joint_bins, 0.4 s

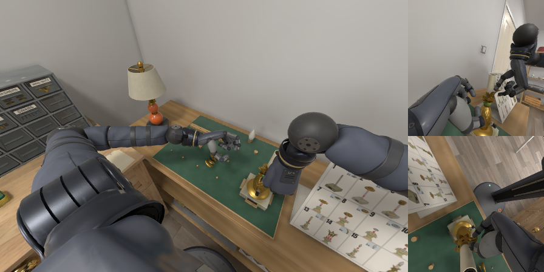R joints 91 15 -85 111 90 -95 -114, 426 24 215, 55 30 -78, -67 -39 -63, 2, tips 15 34 125, 16 59 126, 6 44 72, -10 40 64, -22 39 58. L joints 0 74 -22 122 164 -23 -54, 415 163 210, -2 -88 -47, -84 27 -47, 13, tips 17 -27 106, 18 -67 108, 6 -43 74, -10 -40 66, -21 -39 59. Torso joints 658. Base. Camera 113 51 612, 55 44 -71, 63 -78 0

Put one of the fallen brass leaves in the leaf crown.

130 130 126 133 130 130 131 33 128 125 128 128 130 128 128 128 130 128 128 128 128 128 129 128 127 128 127 128 128 127 36 128 128 128 128 128 128 128 128 128 128 128 128 128 128 128 129 128 128 128
